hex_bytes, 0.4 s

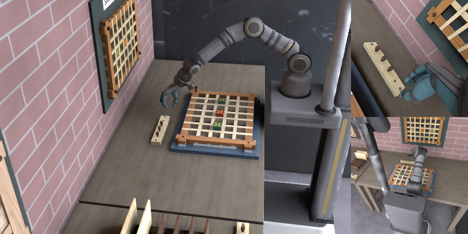R -49 1000 1665, 2 100 -1, -100 2 -6, 21, tips 12 23 104, 18 56 105, 4 56 105. Base. Camera 1072, -1 54 84, 100 2 0

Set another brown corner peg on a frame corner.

9F89218C27EC8079DEBE6800800800800800800800800800800800800
